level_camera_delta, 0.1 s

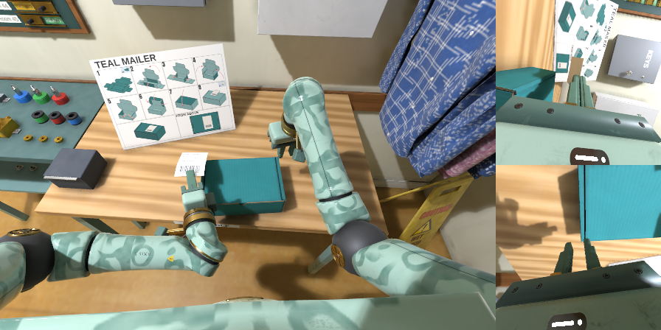R 106 499 397, -2 99 16, -97 2 -23, 22. L -147 498 318, -30 13 95, 2 -99 14, 0. Base. Camera 1455, 0 82 58, 100 0 0

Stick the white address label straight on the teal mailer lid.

R474506508500500500500 L565501499498499500499 B500500500
